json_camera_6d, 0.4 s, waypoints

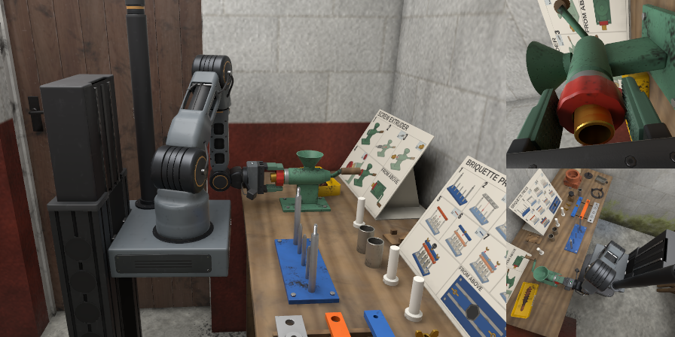R 83 28 1350, 100 -1 6, -1 95 32, 60. Base. Camera 1366, 1 -95 -32
{"arm": {"position": [0.083, 0.028, 1.350], "rotation": [0.065, 0.324, -0.944, -0.010, 0.946, 0.324], "gripper": 0.060}, "base": [0.000, 0.000, 0.000]}

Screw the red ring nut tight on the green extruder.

{"arm": {"position": [0.086, 0.027, 1.349], "rotation": [0.065, 0.325, -0.943, -0.009, 0.945, 0.326], "gripper": 0.050}, "base": [0.000, 0.000, 0.000]}
